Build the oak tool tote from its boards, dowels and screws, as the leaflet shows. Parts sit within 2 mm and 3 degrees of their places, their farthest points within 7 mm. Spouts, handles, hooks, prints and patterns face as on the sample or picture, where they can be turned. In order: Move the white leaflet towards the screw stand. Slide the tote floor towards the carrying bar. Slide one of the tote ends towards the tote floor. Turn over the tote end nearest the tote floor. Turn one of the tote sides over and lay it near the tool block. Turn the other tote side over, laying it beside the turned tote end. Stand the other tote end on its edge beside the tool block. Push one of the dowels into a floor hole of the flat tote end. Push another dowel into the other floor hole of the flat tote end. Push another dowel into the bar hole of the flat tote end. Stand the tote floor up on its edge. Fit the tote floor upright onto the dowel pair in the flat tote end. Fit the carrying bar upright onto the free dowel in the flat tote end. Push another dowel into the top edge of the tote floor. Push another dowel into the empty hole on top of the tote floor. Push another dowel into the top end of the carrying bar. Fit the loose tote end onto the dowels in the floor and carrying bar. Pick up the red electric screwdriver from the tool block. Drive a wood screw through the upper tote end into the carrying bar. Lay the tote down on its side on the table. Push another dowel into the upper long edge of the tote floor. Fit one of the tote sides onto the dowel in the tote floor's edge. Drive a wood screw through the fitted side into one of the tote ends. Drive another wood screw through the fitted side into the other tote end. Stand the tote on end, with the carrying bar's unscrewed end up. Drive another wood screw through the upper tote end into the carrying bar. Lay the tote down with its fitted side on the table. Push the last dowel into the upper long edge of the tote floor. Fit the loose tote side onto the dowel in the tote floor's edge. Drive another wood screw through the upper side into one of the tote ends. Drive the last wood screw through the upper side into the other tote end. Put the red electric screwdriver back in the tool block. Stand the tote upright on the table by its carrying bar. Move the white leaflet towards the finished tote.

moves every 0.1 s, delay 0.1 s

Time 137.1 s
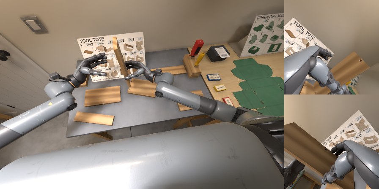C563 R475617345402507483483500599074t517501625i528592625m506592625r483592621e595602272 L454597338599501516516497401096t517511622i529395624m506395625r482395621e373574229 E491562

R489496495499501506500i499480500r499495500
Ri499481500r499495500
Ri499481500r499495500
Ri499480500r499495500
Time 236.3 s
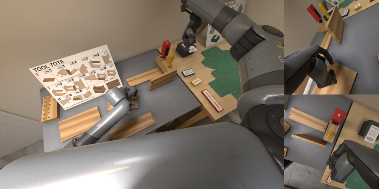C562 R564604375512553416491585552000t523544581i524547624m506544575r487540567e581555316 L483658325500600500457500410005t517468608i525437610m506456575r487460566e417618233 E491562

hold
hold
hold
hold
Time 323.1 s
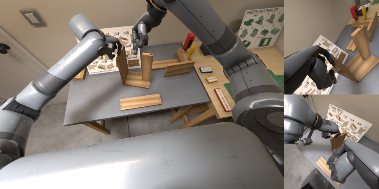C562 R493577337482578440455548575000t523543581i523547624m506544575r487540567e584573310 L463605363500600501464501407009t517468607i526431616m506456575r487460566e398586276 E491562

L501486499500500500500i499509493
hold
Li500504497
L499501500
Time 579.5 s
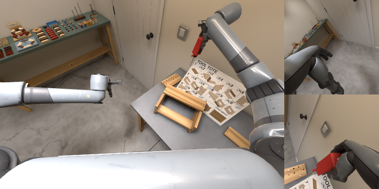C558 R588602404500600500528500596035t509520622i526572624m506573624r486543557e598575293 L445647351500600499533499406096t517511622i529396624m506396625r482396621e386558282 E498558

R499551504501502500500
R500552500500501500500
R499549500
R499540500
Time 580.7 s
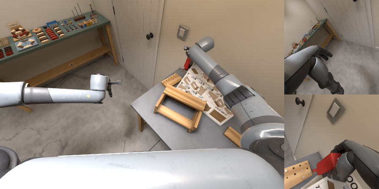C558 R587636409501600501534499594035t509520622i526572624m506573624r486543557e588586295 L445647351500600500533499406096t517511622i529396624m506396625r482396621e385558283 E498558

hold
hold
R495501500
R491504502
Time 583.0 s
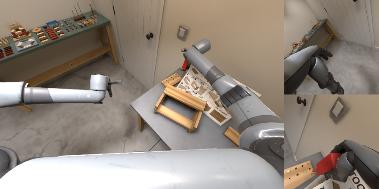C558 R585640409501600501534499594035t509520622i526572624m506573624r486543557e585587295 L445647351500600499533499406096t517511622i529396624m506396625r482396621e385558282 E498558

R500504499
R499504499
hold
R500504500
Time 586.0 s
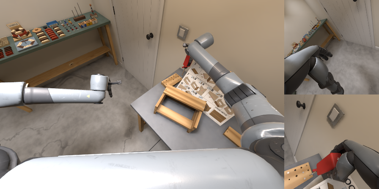C558 R585632409501600501534499594035t509520622i526572624m506573624r486543557e588584295 L445647351500600499533499406096t517511622i529396624m506396625r482396621e385558282 E498558

R499496499
R498486497500499500500
R496473495500498500500
R492465491500497500500
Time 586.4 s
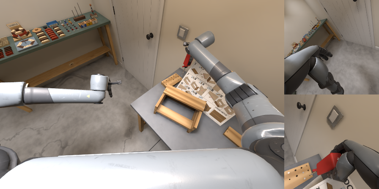C558 R584628409501600501533499594035t509520622i526572624m506573624r486543557e588584295 L445647351500600499533499406096t517511622i529396624m506396625r482396621e385558282 E498558

R489462487500496500500
R488460486500495500500
R489460487499495501500
R489461487499495501500e511489498
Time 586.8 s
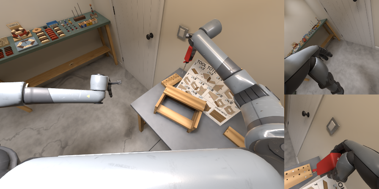C558 R580613404501600502527498596035t509520622i526572624m506573624r486543557e594582293 L445647351500600499533499406096t517511622i529396624m506396625r482396621e385558283 E498558

R487462486500495500500e511489498
R485465483500494500500e510491496
R482468479499492500500
R478476474499491500500
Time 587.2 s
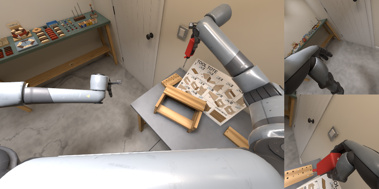C558 R574598397500600501519499598035t509520622i526572624m506573624r486543557e598578291 L445647351500600499533499406096t517511622i529396624m506396625r482396621e385558282 E498558

R475484471499490500500
R472491470500489501500
R472497469500488501500
R472500469499488500500
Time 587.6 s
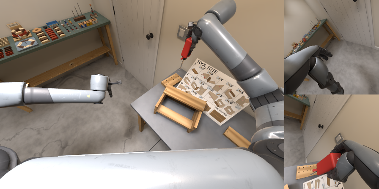C558 R563592386500600502503498600035t509520622i526572624m506573624r486543557e602578287 L445647351500600499533499406096t517511622i529396624m506396625r482396621e386558283 E498558

R472501469499488500500
R472504469499489501500
R473509469499489501500
R474514471499489500500
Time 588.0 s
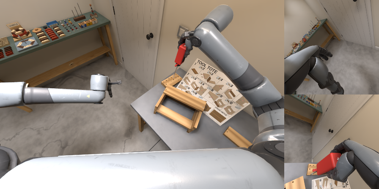C558 R551594372500600501486499599035t509520622i526572624m506573624r486543557e605582281 L445647351500600499533499406096t517511622i529396624m506396625r482396621e385558282 E498558

R475517473500489500500
R479517477500491501500
R484513482499493501500
R491507489
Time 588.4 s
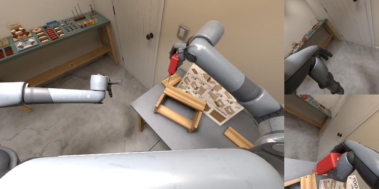C558 R542601362499600501472499596035t509520622i526572624m506573624r486543557e606586276 L445647351500600499533499406096t517511622i529396624m506396625r482396621e386558283 E498558

R496502496500499500500
hold
hold
hold
hold
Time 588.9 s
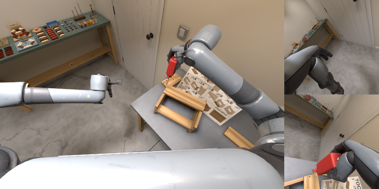C558 R540602360499600501470499595035t509520622i526572624m506573624r486543557e606587275 L445647351500600499533499406096t517511622i529396624m506396625r482396621e386558282 E498558

R501498499
hold
hold
hold
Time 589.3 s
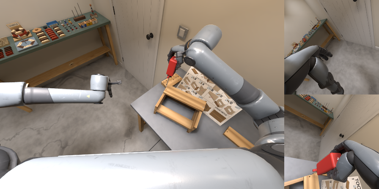C558 R540602360499600501470499595035t509520622i526572624m506573624r486543557e606587275 L445647351500600499533499406096t517511622i529396624m506396625r482396621e385558282 E498558

hold
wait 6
R502503497
R504507495
R504506496
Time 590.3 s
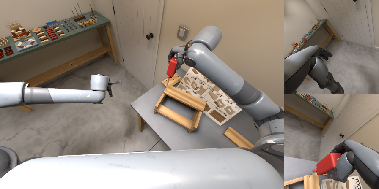C558 R541603360499600500470499596035t509520622i526572624m506573624r486543557e606587274 L445647351500600499533499406096t517511622i529396624m506396625r482396621e386558282 E498558

hold
hold
hold
hold
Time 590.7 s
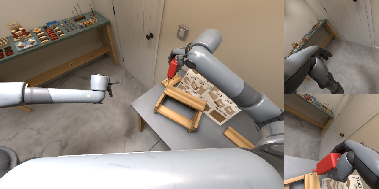C558 R542605359499600501470499595035t509520622i526572624m506573624r486543557e607588272 L445647351500600500533499406096t517511622i529396624m506396625r482396621e385558283 E498558

R499498499
hold
hold
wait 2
R500502500
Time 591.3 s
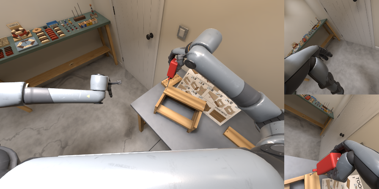C558 R542604359499600501470499595035t509520622i526572624m506573624r486543557e607588272 L445647351500600500533499406096t517511622i529396624m506396625r482396621e385558283 E498558

R500505501
R501506500
R501505500
hold
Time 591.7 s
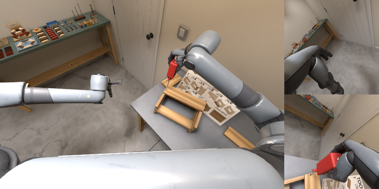C558 R542607359499600500470499595035t509520622i526572624m506573624r486543557e607588272 L445647351500600499533499406096t517511622i529396624m506396625r482396621e386558282 E498558

hold
R499499499
hold
hold
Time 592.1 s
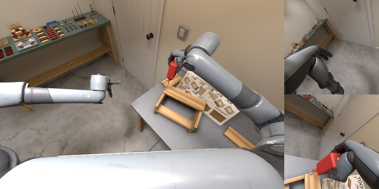C558 R542607359499600501470499595035t509520622i526572624m506573624r486543557e607589271 L445647351500600499533499406096t517511622i529396624m506396625r482396621e385558282 E498558

R500502500
R500506500
R500508499
R500508499e502500497
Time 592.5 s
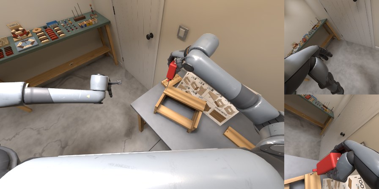C558 R542609360499600501470499595035t509520622i526572624m506573624r486543557e607589271 L445647351500600499533499406096t517511622i529396624m506396625r482396621e385558282 E498558

R500508499
R500507500
R500507499
hold
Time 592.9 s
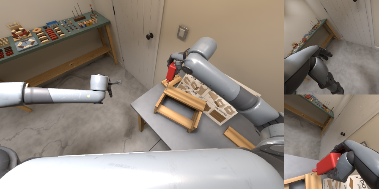C558 R542611360499600501470498595035t509520622i526572624m506572624r486543556e607589271 L445647352500600500533500406096t517511622i529396624m506396625r482396621e386558283 E498558

R501508500
hold
R501508500499500500500
hold
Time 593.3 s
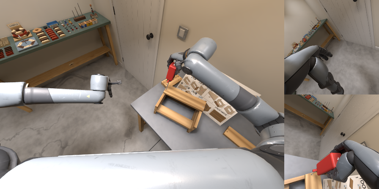C558 R542612360499600502470498595035t508520622i526572624m506572624r486543556e607590271 L446647352500600500533500406096t517511622i529396624m506396625r482396621e386558283 E498558

hold
hold
R501508501
hold
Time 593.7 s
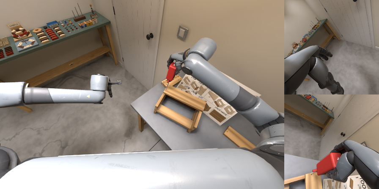C558 R542612360499600502470498595035t508520622i526572624m506572624r486543556e607590271 L446647352500600500533500406096t517511622i529396624m506396625r482396621e386558283 E498558

R501508500
hold
hold
R500508500
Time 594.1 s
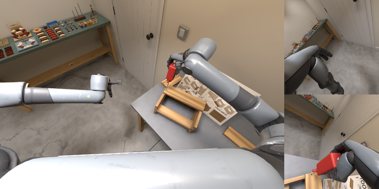C558 R542612360499600502470498595035t508520622i526572624m506572624r486543556e607590271 L446647352500600500533500406096t517511622i529396624m506396625r482396621e386558283 E498558

hold
R501508500
hold
R501508500
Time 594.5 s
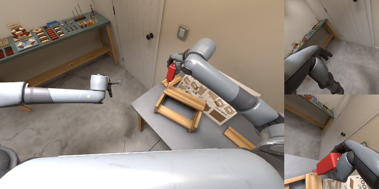C558 R542612360499600502470498595035t508520622i526571624m506572624r486543556e607590271 L446647352500600500533500406096t517511622i529396624m506396625r482396621e386558283 E498558

hold
R501508500
R501509500
hold
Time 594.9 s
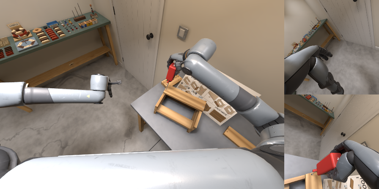C558 R542612360499600502470498595035t508520622i526571624m506572624r486543556e607590270 L446647352500600500533500406096t517511622i529396624m506396625r482396621e386558283 E498558

hold
hold
R501509501
hold
